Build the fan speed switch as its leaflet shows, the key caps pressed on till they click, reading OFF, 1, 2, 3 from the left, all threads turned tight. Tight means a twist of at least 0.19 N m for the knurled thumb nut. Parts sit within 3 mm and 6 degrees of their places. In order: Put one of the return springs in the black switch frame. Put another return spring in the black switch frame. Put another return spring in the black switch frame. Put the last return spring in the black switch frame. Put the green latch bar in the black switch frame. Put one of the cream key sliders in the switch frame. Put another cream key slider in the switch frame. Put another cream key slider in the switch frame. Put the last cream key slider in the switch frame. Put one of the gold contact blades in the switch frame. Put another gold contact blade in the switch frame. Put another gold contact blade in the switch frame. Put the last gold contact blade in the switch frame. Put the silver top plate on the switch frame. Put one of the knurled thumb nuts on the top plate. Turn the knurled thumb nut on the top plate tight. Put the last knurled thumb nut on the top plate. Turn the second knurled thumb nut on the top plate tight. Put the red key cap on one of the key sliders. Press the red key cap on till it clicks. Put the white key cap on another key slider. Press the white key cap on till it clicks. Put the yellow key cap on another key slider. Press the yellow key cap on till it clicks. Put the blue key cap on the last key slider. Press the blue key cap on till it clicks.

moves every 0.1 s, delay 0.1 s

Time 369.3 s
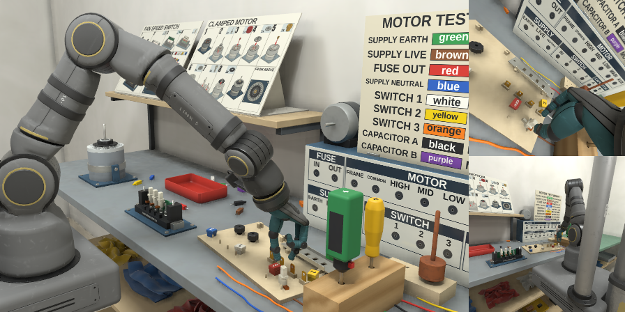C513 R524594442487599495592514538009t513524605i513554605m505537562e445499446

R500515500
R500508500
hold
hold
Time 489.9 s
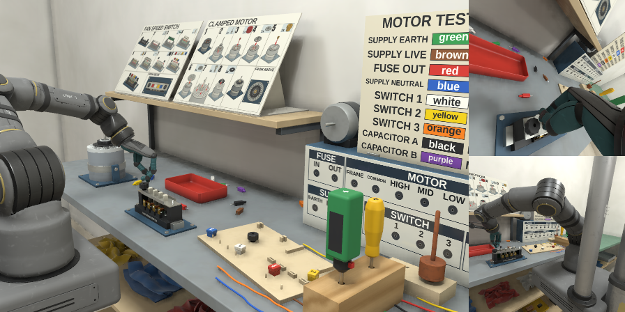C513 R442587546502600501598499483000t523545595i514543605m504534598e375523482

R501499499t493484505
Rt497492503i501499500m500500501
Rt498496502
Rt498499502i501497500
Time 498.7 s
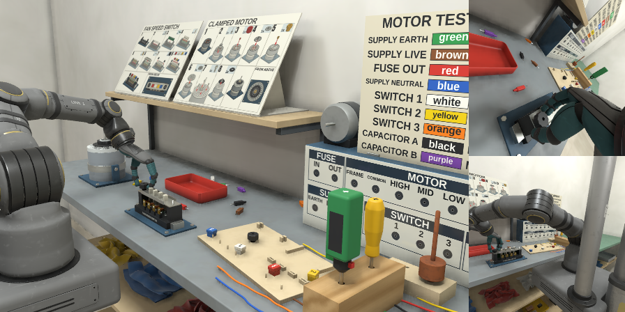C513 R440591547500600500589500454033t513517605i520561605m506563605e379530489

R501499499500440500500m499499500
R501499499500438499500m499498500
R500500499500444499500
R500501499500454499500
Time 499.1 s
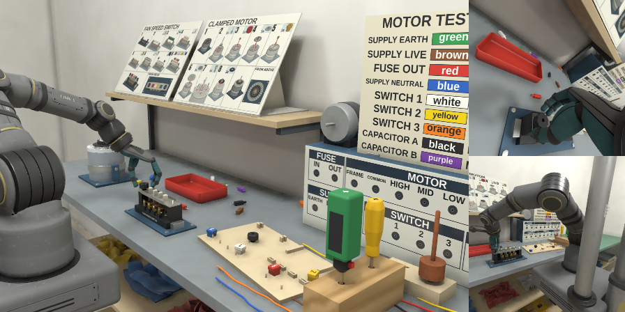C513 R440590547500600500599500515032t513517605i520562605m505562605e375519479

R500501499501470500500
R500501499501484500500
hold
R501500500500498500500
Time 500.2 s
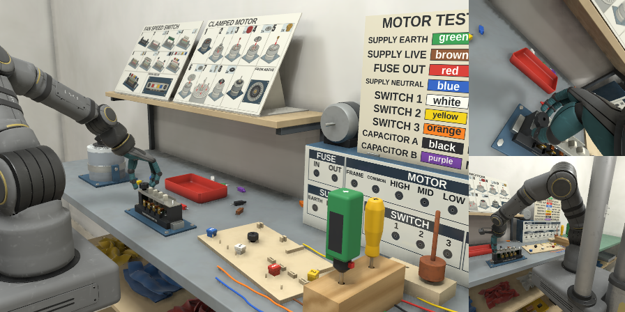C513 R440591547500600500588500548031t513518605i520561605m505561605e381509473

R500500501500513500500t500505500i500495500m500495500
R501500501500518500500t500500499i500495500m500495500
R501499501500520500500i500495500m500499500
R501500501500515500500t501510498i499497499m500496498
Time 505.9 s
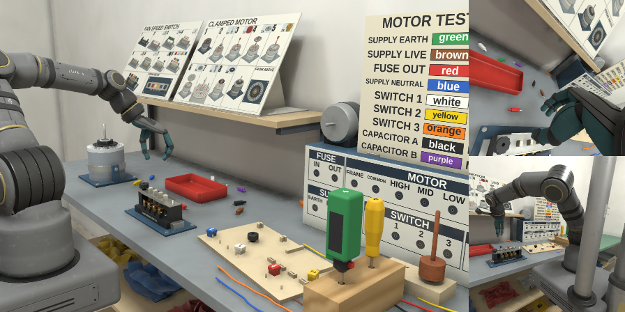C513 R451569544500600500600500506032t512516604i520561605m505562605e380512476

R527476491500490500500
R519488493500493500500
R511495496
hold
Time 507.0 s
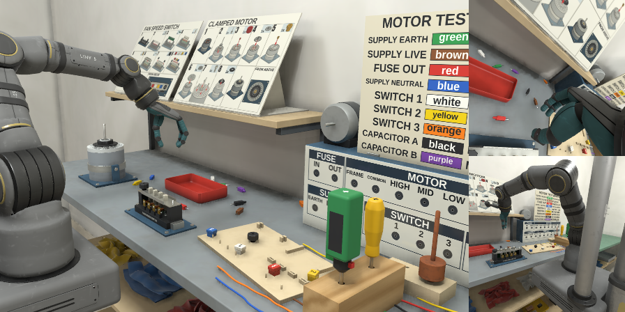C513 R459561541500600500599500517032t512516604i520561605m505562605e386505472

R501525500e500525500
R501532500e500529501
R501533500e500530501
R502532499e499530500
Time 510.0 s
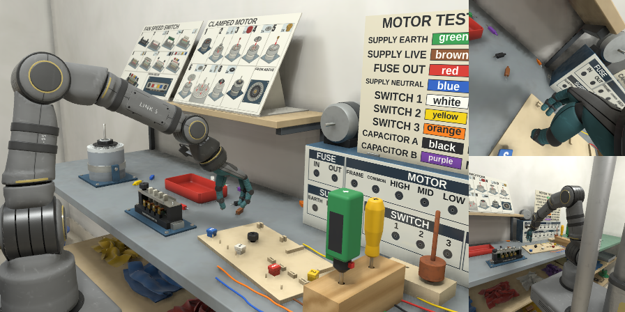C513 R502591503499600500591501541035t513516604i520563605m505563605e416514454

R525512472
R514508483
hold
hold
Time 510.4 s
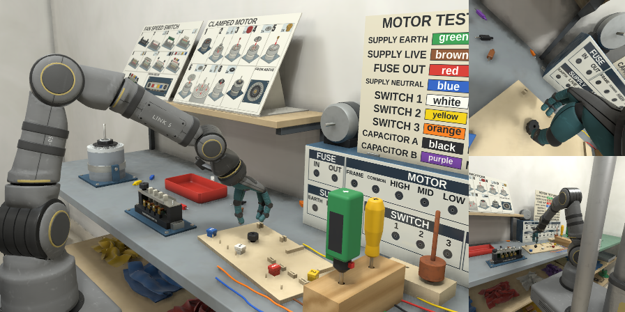C513 R511595493500600500590500543035t513516604i520563605m505563605e422515455

hold
hold
R501500500
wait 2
R501503500
R501508500
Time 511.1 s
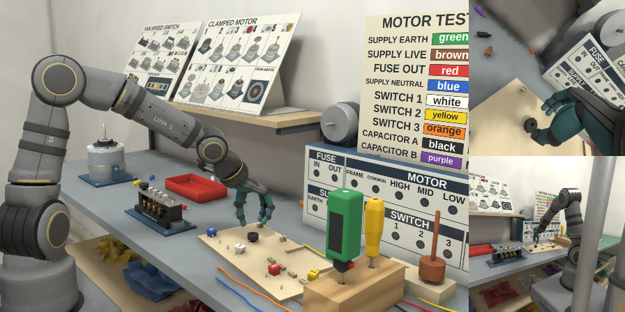C513 R512596492500600500590500543035t513516604i520563605m505563605e423515455

R501516499
R501522499
R500522500
R500518500
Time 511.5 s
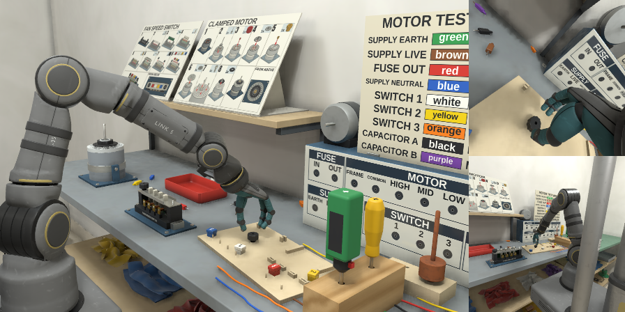C513 R512600492500600500590500543035t513516604i520563605m505563605e424516456

hold
hold
hold
hold
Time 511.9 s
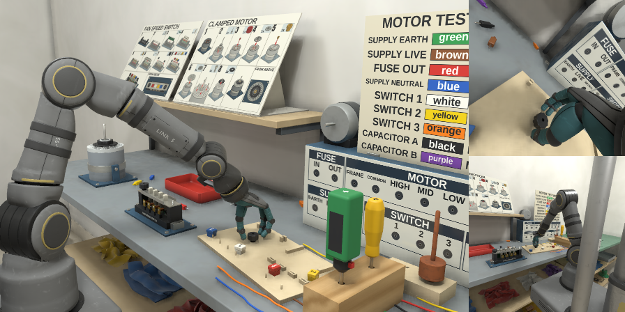C513 R512604492500600500590500543035t513516604i520563605m505563605e426517457

hold
Rt500505500i500494500m500494500
hold
Rt500505500i500494500m500494500
Rt500504500i500494500m500494500
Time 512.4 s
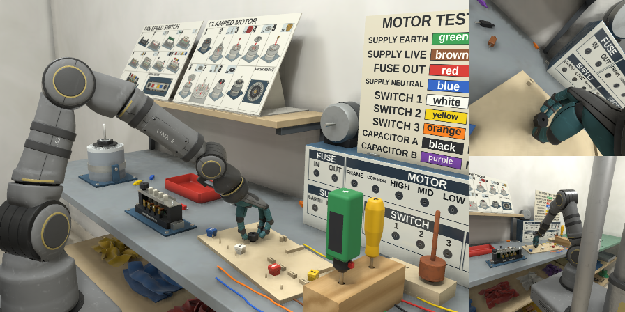C513 R512604492500600500590500543026t513520604i520558606m505558606e426517457

Rt500504500i500494500m500494500
Rt500499500i500494500m500494500
Rt501507498i499497498m500497498
Rt501516496i498495498m500495497
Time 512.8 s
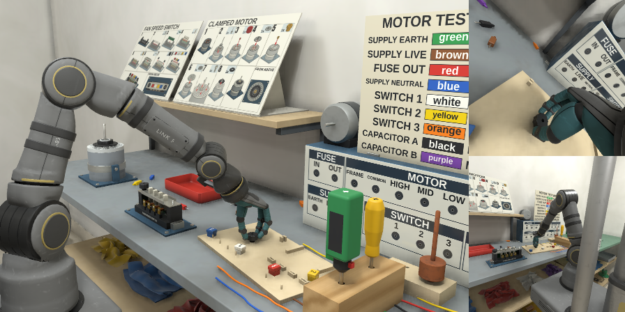C513 R512604492500600500590500543021t513519605i521553606m505553606e426517457

Rt502523493i498493497m499493496
Ri499491497
R500497500i499489497m500490496
R499492501500498501500t501519494m500490496
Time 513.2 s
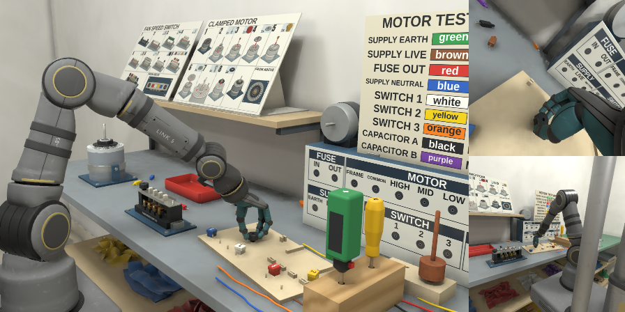C513 R512604492500600500590500543018t513523604i520554605m505554605e426517457

R494486504500493500500
R486480507500484500500
R477478512500475500500
R470477515500468500500
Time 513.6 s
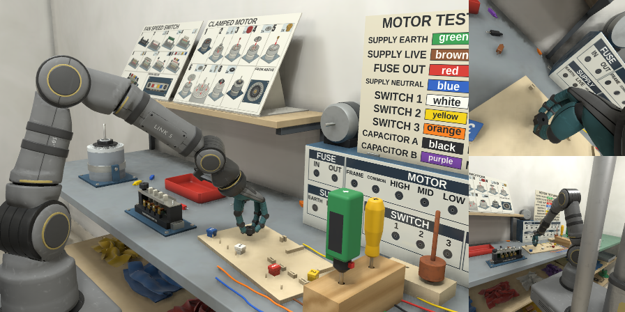C513 R510600493500600500585500552018t513523604i521553606m505553605e425515455

R465478518500463500500
R463480519500460500500
R462482520500459501500
R462484520500459501500
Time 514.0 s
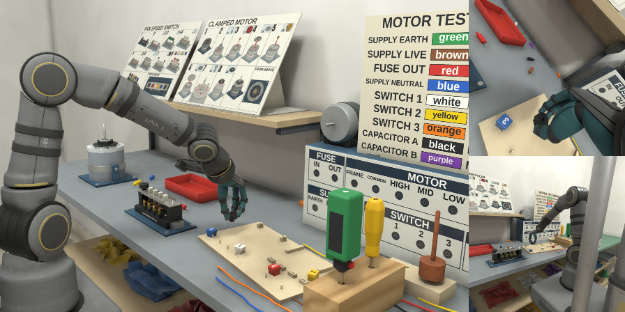C513 R499594499500600499559500581018t513523604i521553606m505553605e422513447

R462485520501458501500
R462486520501458501500
R461487521501458501500
R461488521500458500500
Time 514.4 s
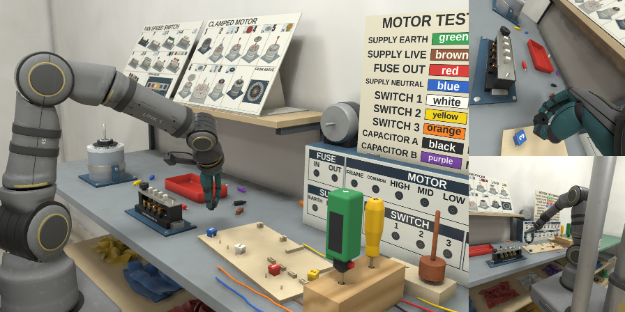C513 R486589505500600500517500598018t513523604i521553606m505553605e421513445

R461489521500458500500
R461490520500458501500
R462492520500459501500
R465495518500462501500
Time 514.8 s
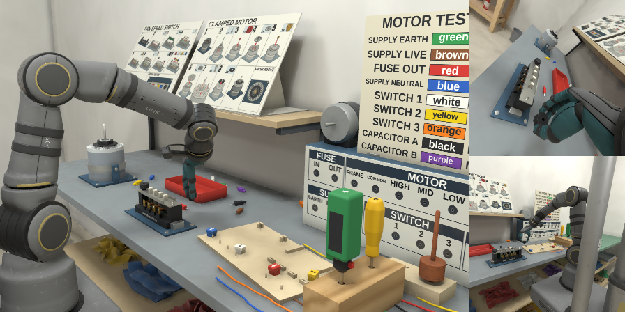C513 R474585512501600500472501596018t513523604i521553606m505553605e421513447

R470498516500468501500
R478501511500476501500
R486502507500485501500e500503512
hold
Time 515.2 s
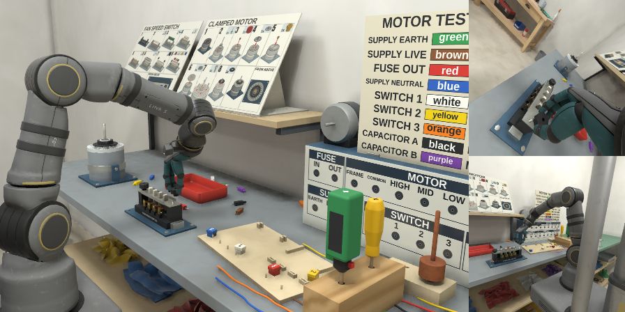C513 R465585517500600499441500581018t513523604i521553606m505553605e423515452

hold
R500501500500499500500
hold
R500500500
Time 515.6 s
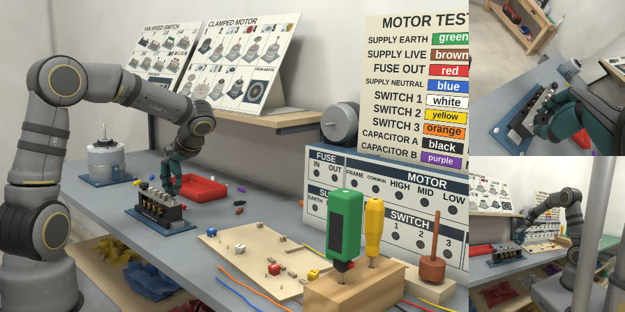C513 R463585517500600500438500578018t513523604i521553606m505553605e423515454

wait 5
R501502500
R501504500
R501505500
R500505500
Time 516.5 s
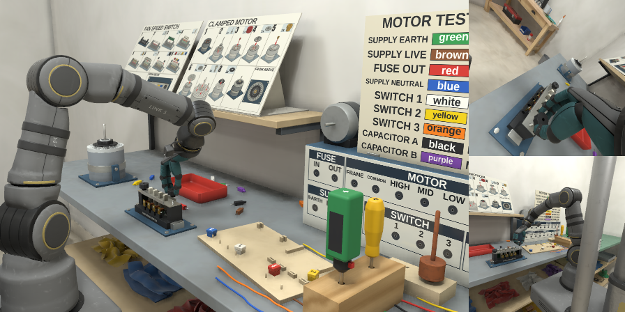C513 R463586517500600500438500578018t513523604i521553606m505553605e423515454

R500506500501500500500
R500507500
R501508499
R501507499500502500500
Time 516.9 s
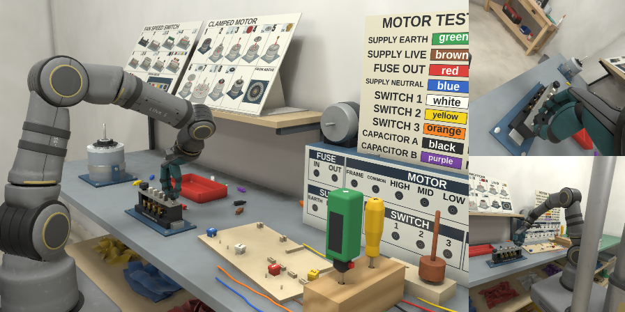C513 R463588517500600500438500578018t513523604i521553606m505553605e423515455

R501505499500512500500
R501503500500525500500
R501501500500541500500
R501501499500554500500
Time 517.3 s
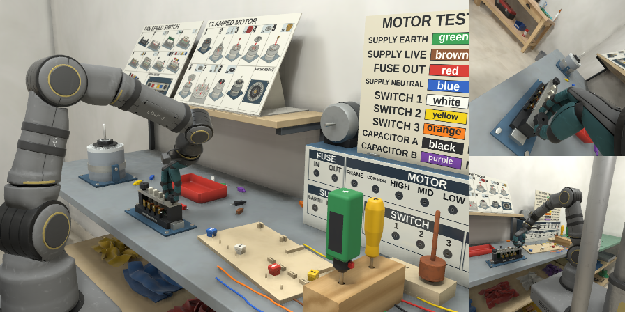C513 R463590517500600500446500584018t513523604i521553606m505553605e422515453

R501501499500562500500
R501501499500565500500
R501500499501562500500e477499470
R501499500502558499500i497489496
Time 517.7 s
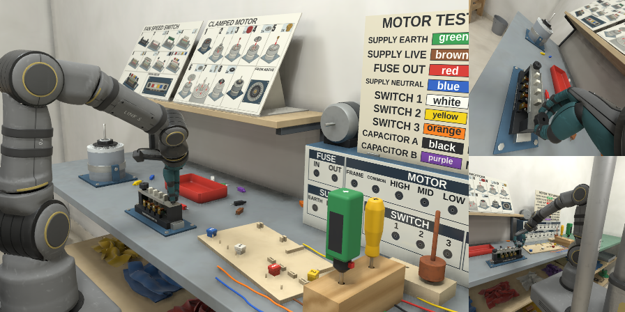C513 R463590517500600498506502600017t512523604i521553606m505554605e416512439

R501500500502554499500e470500500
R501500500502548499500
R501500500501540499500
R501500500500526499500
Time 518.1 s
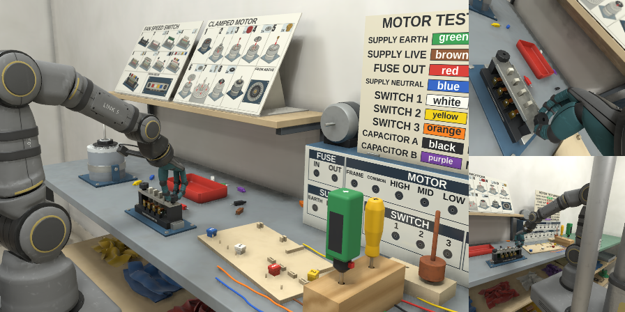C513 R463590517499600500562500579018t512523604i520554605m505554605e408512436

hold
hold
R502500499500502500500
hold
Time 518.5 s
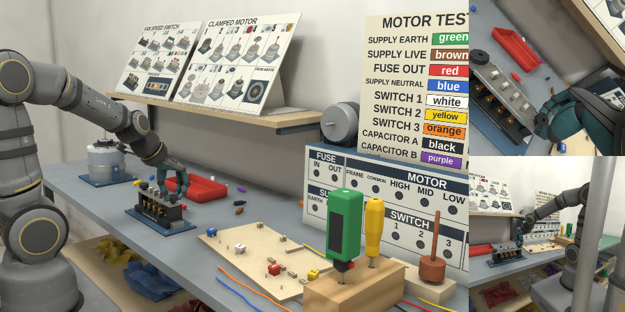C513 R463590517500600501578499563018t512523604i520554605m505554605e405512438

hold
Rt501512497i499493498m500494498
Rt500502500i500499500m500499500
Rt500499500i500501500m500501500
Rt500499500i500501500m500502500
Rt500499500i500502500m500502500
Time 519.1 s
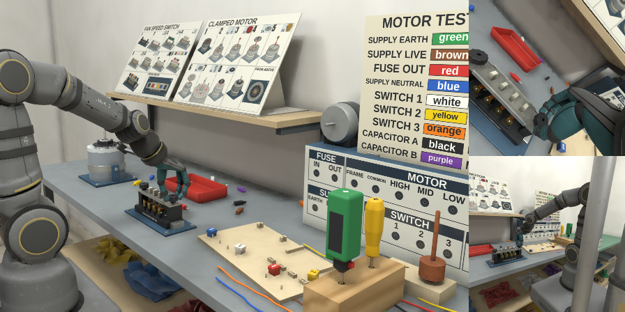C513 R464590517500600501578499563021t512521605i520555606m505555606e405512438

Rt500498500i500502500m500503500
Rt500495500i499507500m500506500
Ri500505500
Rt500498500
hold
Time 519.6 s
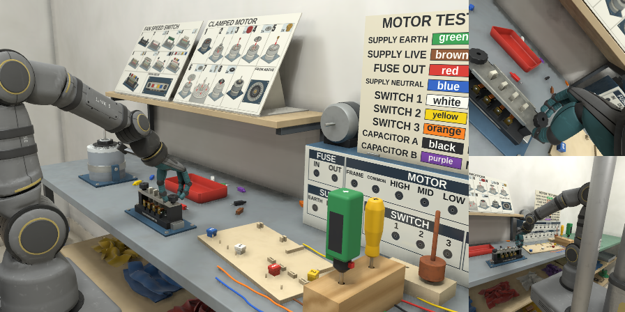C513 R464590517500600500578499563031t512517605i520561606m505561606e405512438

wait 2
R503499502
R504497505
R503497510
R501498514
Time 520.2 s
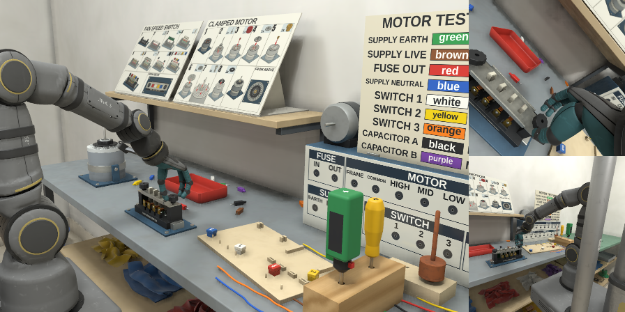C513 R464589518500600500578499563032t512517605i520562606m505562606e406512438

R504499517t501501500
R509500517
R515500513500500500500t501505500
R519500507t500507499
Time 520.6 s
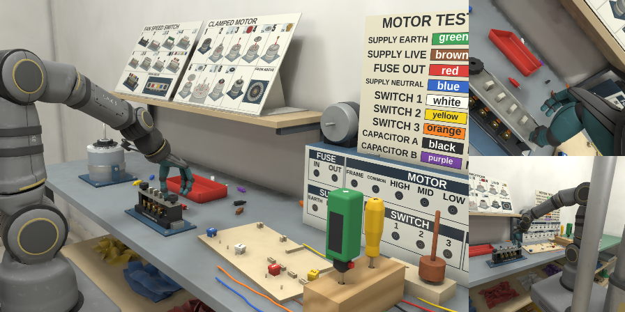C513 R465589523500600500578500563038t514511605i520562606m505562606e409512441

R520500498t498509499
R518500489t496509499
R513501482t492507499
R505501479t490502499
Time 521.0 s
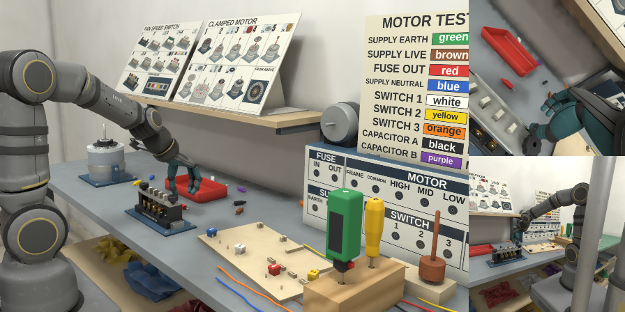C513 R470589523500600500578500562027t519522604i520562606m505562606e412512443

R495501481t491497500
R488501485t494493501
R483500493t497492501
R482500501t500492501
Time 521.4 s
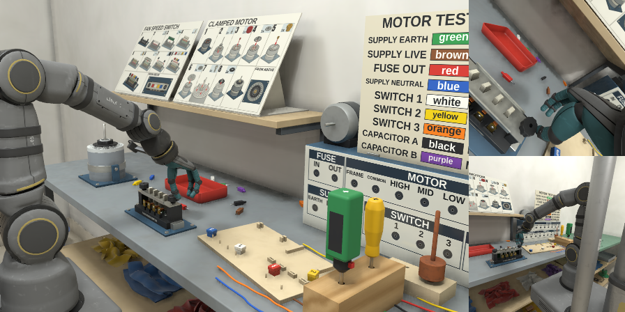C513 R469589517500600500578500563026t508523603i520562606m505562606e409512440

R485500510t502492501
R490500516t505495501
R499500518t506498501
R507500517t506501501
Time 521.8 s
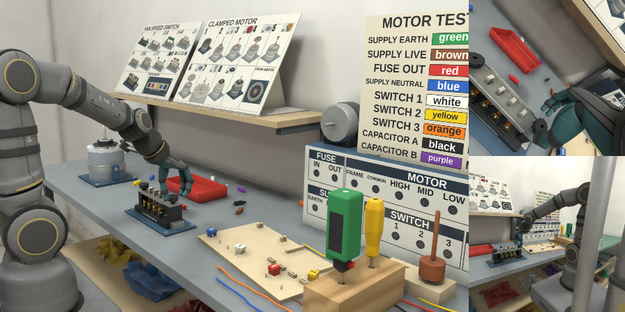C513 R464589520500600500578500563037t508512604i520562606m505562606e407512440

R514500513t505504500
R519500507t503507500
R520500498t501509499
R519500490t497511499
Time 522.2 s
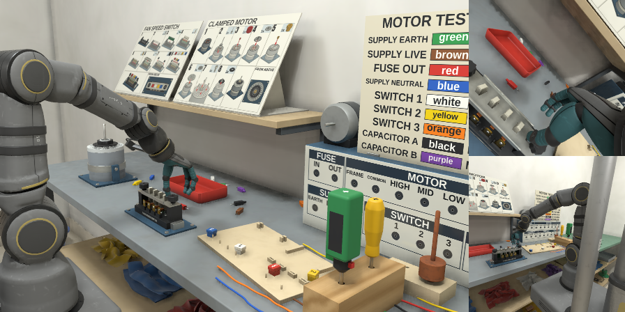C513 R468589524500600500578500563039t518510605i520562606m505562606e411512443

R512501483t494509499
R506501479t489507499
R497501479t488500500
R488501484t490494501
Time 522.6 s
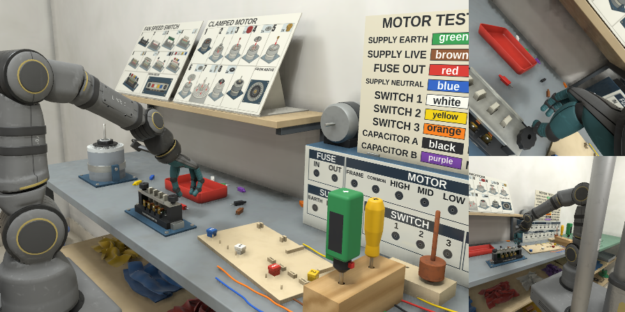C513 R471589520500600501578499562022t517527602i520562606m505562606e411512442

R483501492t493490502
R481501500t497487502
R484501509t501487502
R489501515t504490502
